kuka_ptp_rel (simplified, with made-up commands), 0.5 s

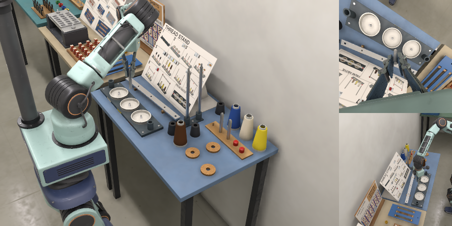R joints -15 61 56 85 -53 64 -147, 409 421 173, -1 -1 -100, -75 66 0, 13. Torso joints 437. Base. Camera -187 -1024 1151, 38 69 -62, 87 -49 0

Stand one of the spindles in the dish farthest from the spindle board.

PTP_REL {A1 -9.76, A2 7.34, A3 -0.60, A4 -8.86, A5 -3.59, A6 1.48, A7 -11.66}
GRIP(0.0)
